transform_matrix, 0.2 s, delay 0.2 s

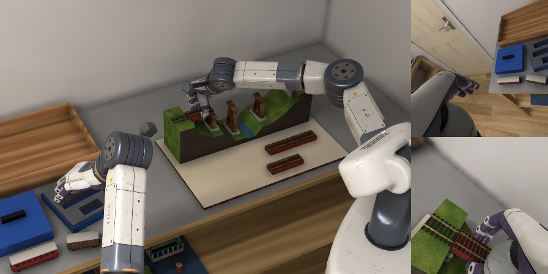R 698 -486 137, 0 0 -100, 83 -56 0, 30, tips 15 25 124, 24 70 125, 7 70 125, -10 43 56, -22 41 51. L 606 155 369, 0 0 -100, -100 0 0, 96, tips 15 12 123, 21 -106 124, 4 -106 125, -13 -107 122, -28 -104 102. Base. Camera -33 927 1373, 34 -69 -64, -88 -47 3
right matrix: 0.565 0.825 0.001 0.698 0.825 -0.565 0.001 -0.486 0.001 0.000 -1.000 0.137; gripper: 0.030; thumb: 0.015 0.025 0.124; index: 0.024 0.070 0.125; middle: 0.007 0.070 0.125; ring: -0.010 0.043 0.056; little: -0.022 0.041 0.051
left matrix: 0.001 -1.000 -0.001 0.606 -1.000 -0.001 -0.001 0.155 0.001 0.001 -1.000 0.369; gripper: 0.096; thumb: 0.015 0.012 0.123; index: 0.021 -0.106 0.124; middle: 0.004 -0.106 0.125; ring: -0.013 -0.107 0.122; little: -0.028 -0.104 0.102
base: 0.000 0.000 0.000

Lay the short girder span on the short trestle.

right matrix: 0.565 0.825 0.000 0.699 0.825 -0.565 0.000 -0.485 0.000 0.000 -1.000 0.132; gripper: 0.015; thumb: 0.016 0.033 0.122; index: 0.023 0.066 0.125; middle: 0.007 0.066 0.124; ring: -0.010 0.044 0.055; little: -0.021 0.041 0.051
left matrix: 0.001 -1.000 -0.001 0.605 -1.000 -0.001 -0.001 0.155 0.001 0.001 -1.000 0.369
